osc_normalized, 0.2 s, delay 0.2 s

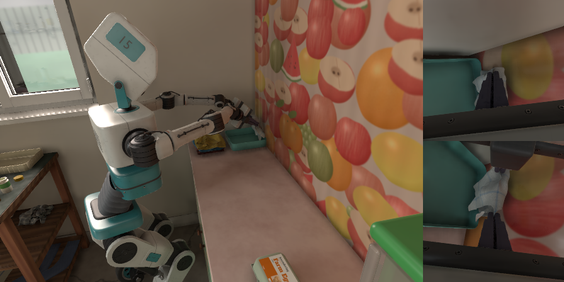R 792 40 149, 83 12 -55, 56 -22 80, 2. L 840 156 148, 81 -5 -58, 55 -23 80, 2. Base. Camera -131 -1003 701, 46 78 -43, 84 -53 -8

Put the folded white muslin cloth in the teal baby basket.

[-0.165, 0.063, -0.170, 0.089, 0.196, 0.000, 0.93, -0.160, 0.068, -0.168, 0.083, 0.192, 0.002, 1.00, 0.000, 0.000, 0.000]
